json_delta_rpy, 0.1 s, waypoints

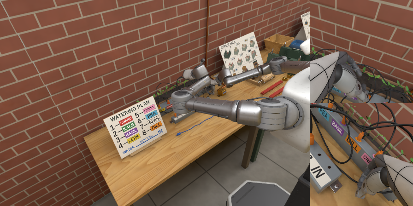R 766 -186 22, 0 0 -100, 96 29 0, 0, tips 18 44 123, 19 57 125, 7 48 68, -11 45 61. L 792 -9 257, 35 -64 -68, -85 -53 6, 11, tips 17 -31 122, 18 -71 124, 7 -47 80, -11 -44 71. Base. Camera -166 865 1003, 70 -39 -60, -56 -82 -12

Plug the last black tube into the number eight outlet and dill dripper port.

{"right": {"position": {"x": -2.0, "y": -2.9, "z": 7.5}, "rotation": {"roll": 0.4, "pitch": -0.3, "yaw": -1.3}, "thumb": {"thumb_x": 2.9, "thumb_y": 25.5, "thumb_z": -13.7}, "index": {"index_x": 5.7, "index_y": -23.9, "index_z": -17.6}, "middle": {"middle_x": 0.0, "middle_y": 0.2, "middle_z": -0.8}, "ring": {"ring_x": 0.0, "ring_y": 1.5, "ring_z": -0.5}}, "left": {"position": {"x": 0.2, "y": -0.8, "z": 0.7}, "grip": 0.10, "thumb": {"thumb_x": -0.1, "thumb_y": -0.2, "thumb_z": 0.0}, "index": {"index_x": -0.1, "index_y": 0.4, "index_z": -0.1}, "middle": {"middle_x": 0.1, "middle_y": 0.1, "middle_z": -1.1}, "ring": {"ring_x": 0.0, "ring_y": -0.3, "ring_z": 0.8}}, "base": {"forward": 0.3, "left": 0.6, "turn_left": 0.0}}
